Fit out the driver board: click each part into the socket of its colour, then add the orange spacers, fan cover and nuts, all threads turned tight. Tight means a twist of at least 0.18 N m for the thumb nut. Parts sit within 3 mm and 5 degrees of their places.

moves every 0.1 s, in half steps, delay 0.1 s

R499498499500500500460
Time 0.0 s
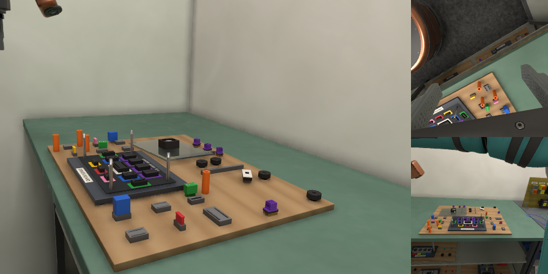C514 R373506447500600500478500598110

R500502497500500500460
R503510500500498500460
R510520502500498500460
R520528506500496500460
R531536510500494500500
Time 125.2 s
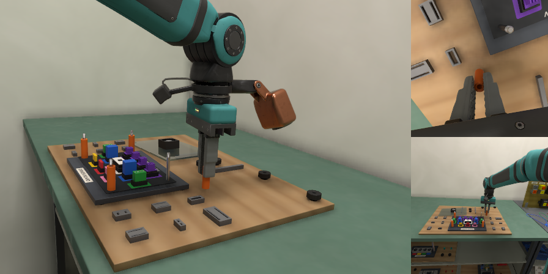C514 R497554392500600500462500592013

R457406507
R437414509
R423440514
R420464514
R433490513
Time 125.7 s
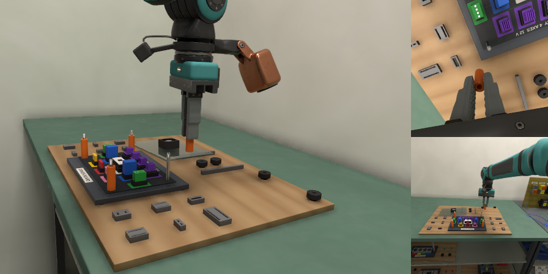C514 R487538394500600500462500592013

R450504508
R472508504
hold
hold
R497498497
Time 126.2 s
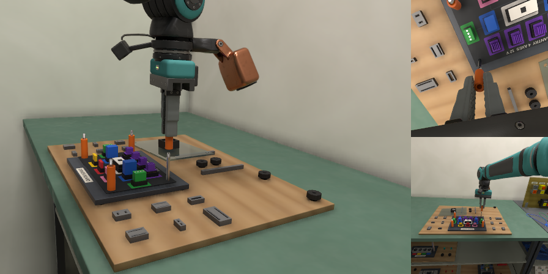C514 R479539396500600500462500592013

hold
hold
hold
R499502499
R500506500
R500510500
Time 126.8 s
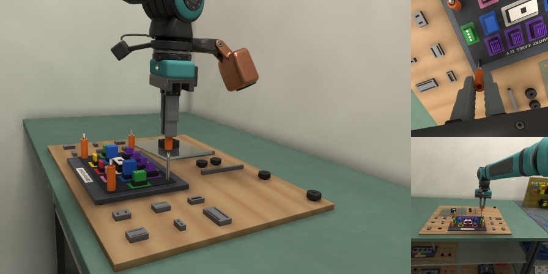C514 R479539396500600500462500592013

R499514499
R499520499
R497528497
R499538499
R499546499
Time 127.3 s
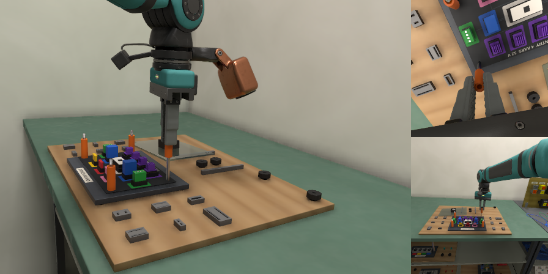C514 R479543396500600500462500592013

R499548499
R499546496
R499536496
R497528497
R499516499
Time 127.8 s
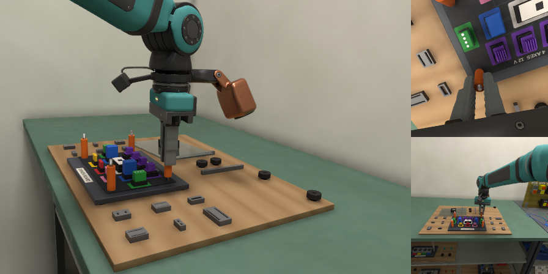C514 R479552396500600500462500592013

hold
hold
hold
R499498499500500500510
hold
hold
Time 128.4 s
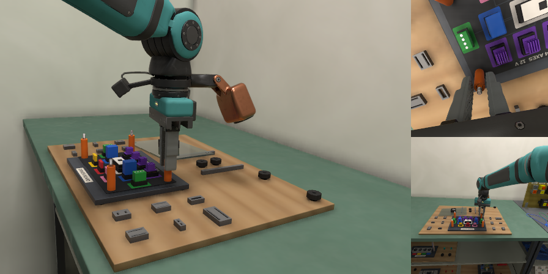C514 R479554396500600500462500592023

hold
R499488499
R500472497
R499454499
R499442501
R497444514
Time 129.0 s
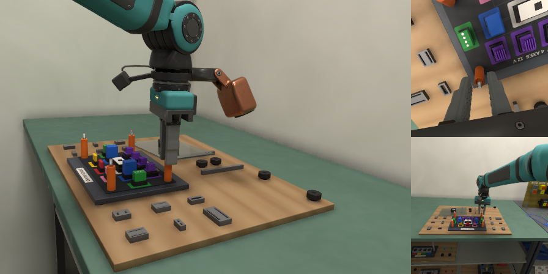C514 R479550396500600500462500592023

R496456534500498500500
R495472562500496500530
R492488592499492499500
R490500616499490499500
R487510634497488497500
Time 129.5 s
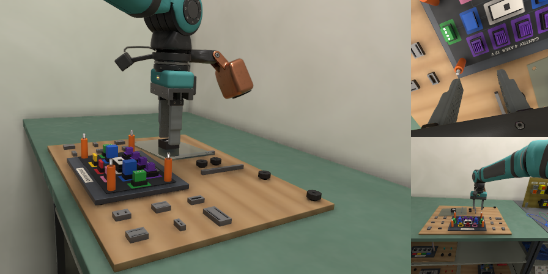C514 R479543406500600499459501591053

R486518641497486497500
R487524645497486497500
R485528647496486498500
R485530647496486498500
R486530638497488500500
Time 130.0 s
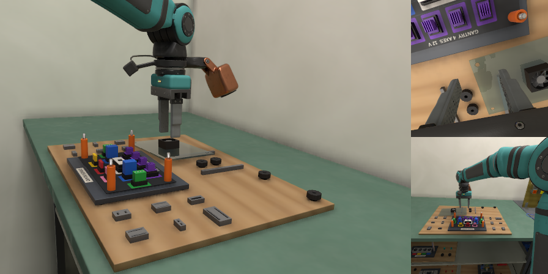C514 R476548435502600496451504587053

R488530623499490499500
R492526597500492500500
R493522569
R495516542
hold
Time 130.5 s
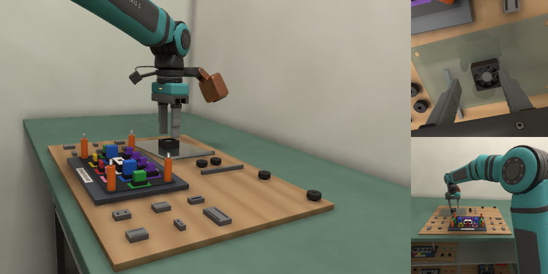C514 R475554457503600495446506584053

hold
hold
hold
R499506499
R499516499
R500526497500500497500
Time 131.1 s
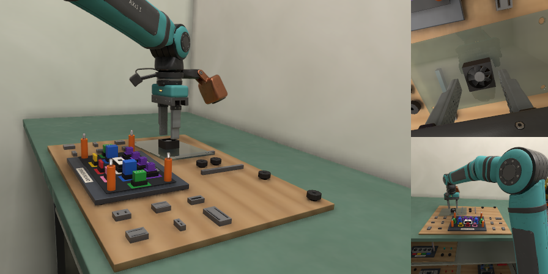C514 R474555459502600495445505584053

R499530496
R499524496
R499516499
hold
R499502499
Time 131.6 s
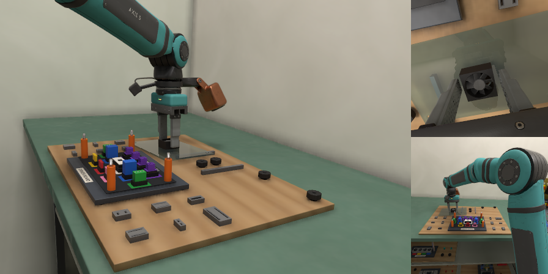C514 R474560459504600495446506584053

hold
R497498497500500500475
hold
hold
hold
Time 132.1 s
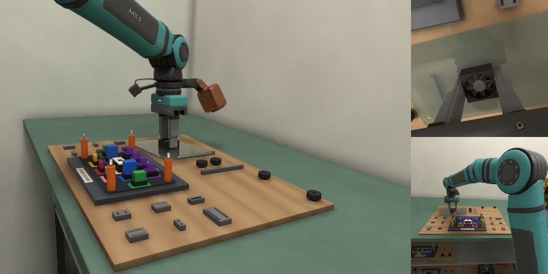C514 R474561458504600495446506584039

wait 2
R499476499
R500456497
R496430490
R491416478501500501500
R483410458
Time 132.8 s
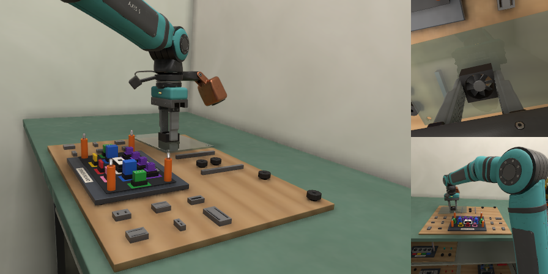C514 R474554458504600495446506584039

R474414437
R466428409503502500500
R455446389504504502500
R449466373
R448480366503504503500
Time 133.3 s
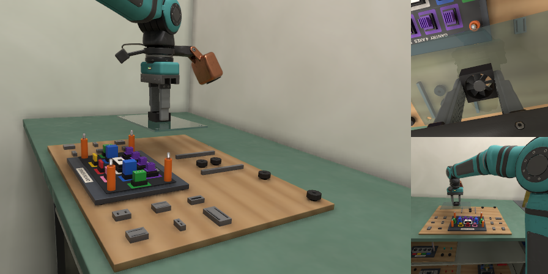C514 R468540443503600497446504584039

R448494366503504503500
R450502369503504503500
R454510382503504503500
R460512401
R470514429
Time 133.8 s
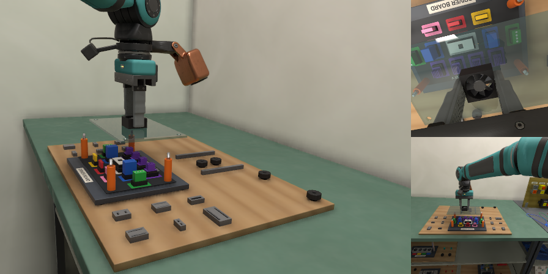C514 R459540418501600499449501586039

R479512451501500501500
R488508473
hold
hold
hold
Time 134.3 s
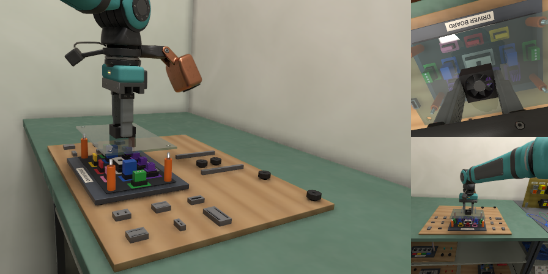C514 R455542410500600500449500586039

hold
R500502497
R501508499500502497500
R501512499
R500512500
R499512499
R499514499
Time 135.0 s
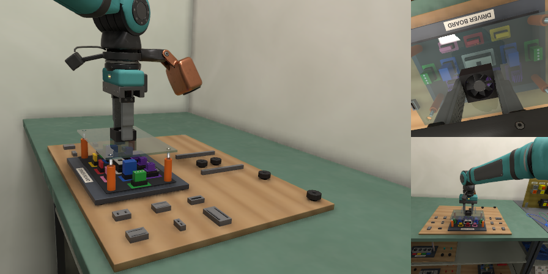C514 R456544410501600500450501586039

R499516499
R499516499
hold
hold
hold
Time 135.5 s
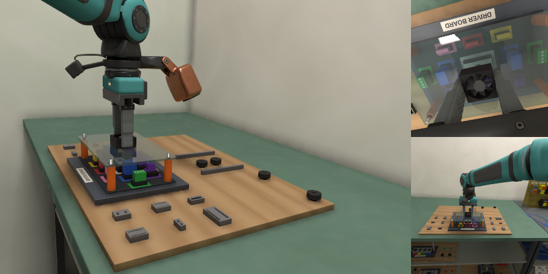C514 R456548410501600500450500586039

hold
hold
R500500497
R500502497
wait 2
R500500497500500500510
R500498497
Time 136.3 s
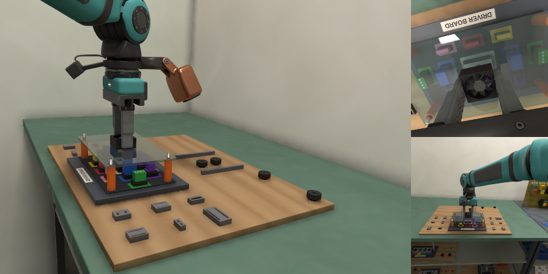C514 R456548410501600500450500586039

R500488497
R497474497
R500464497500498500500
R506460500500494500500
R524464500500486500500
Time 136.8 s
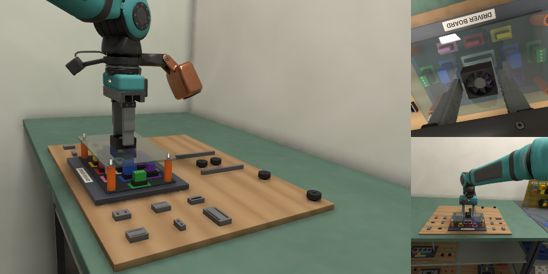C514 R456546410500600500450500586049

R545474502500474500490
R575486502500458500500
R600496506500440500500
R623508507500422500500
R634518507500406500500
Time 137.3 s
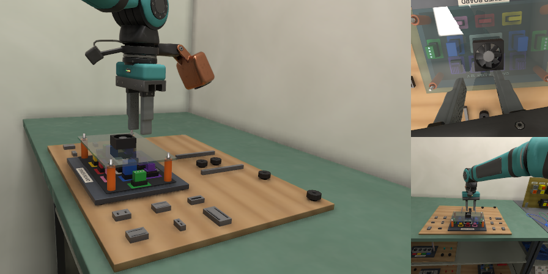C514 R466541411500600500433500574039

R638526506500392500500
R637530507501382499500
R637534507501376499500
R640538507501374499500
R643540507499382499500
